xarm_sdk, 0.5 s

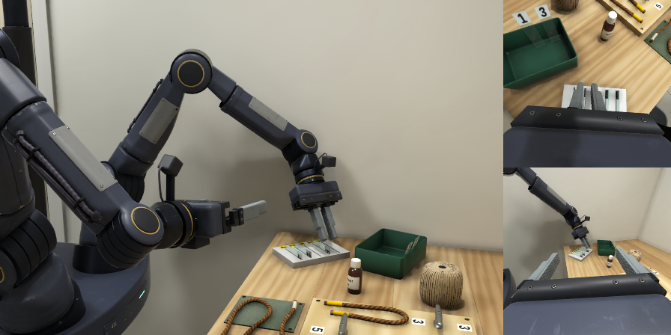R 427 -136 214, 39 92 -7, 92 -38 13, 110. L 577 190 60, 35 -48 -80, -81 -59 0, 14. Camera 622 -970 472, -18 96 -22, 98 19 0
right.set_servo_cartesian([426.5, -136.0, 213.9, 118.3, -81.5, 128.9])
right.set_gripper_position(850)
left.set_servo_cartesian([576.9, 189.7, 59.9, 179.8, -36.4, -53.7])
left.set_gripper_position(108)

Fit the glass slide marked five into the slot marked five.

right.set_servo_cartesian([426.3, -136.1, 213.9, 118.0, -81.5, 129.2])
left.set_servo_cartesian([579.7, 191.5, 53.4, 180.0, -36.4, -53.8])
